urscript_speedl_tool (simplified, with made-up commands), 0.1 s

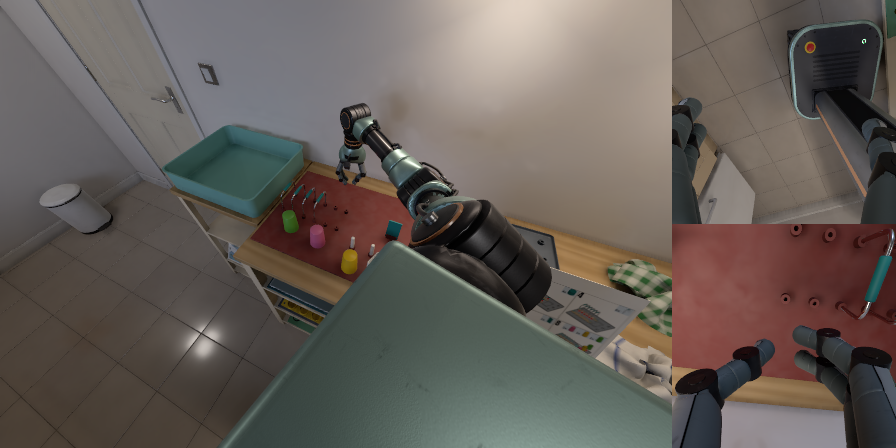R 53 564 666, -2 100 0, -97 -2 23, 15, tips 0 -16 146, 12 15 147, -12 16 147. L -238 734 -217, 6 100 -1, 75 -4 66, 126, tips 0 75 145, 12 -74 147, -12 -74 147. Base. Head -50 51. Camera 1602, 0 78 63, 100 0 0

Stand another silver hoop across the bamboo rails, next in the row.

right: speedl(in_tool([0.089, 0.195, 0.008, -0.06, 0.05, 0.35]), a=5)
right: rq_move(224)
right: set_thumb([0.000, 0.000, 0.000])
right: set_index([0.000, 0.000, 0.000])
right: set_middle([0.000, 0.000, 0.000])
left: speedl(in_tool([0.000, 0.000, 0.000, 0.00, 0.00, 0.00]), a=5)
left: rq_move(0)
left: set_thumb([0.000, 0.000, 0.000])
left: set_index([0.000, 0.000, 0.000])
left: set_middle([0.000, 0.000, 0.000])
set_base([0.000, 0.000, 0.00])
set_head([0.00, 0.00])
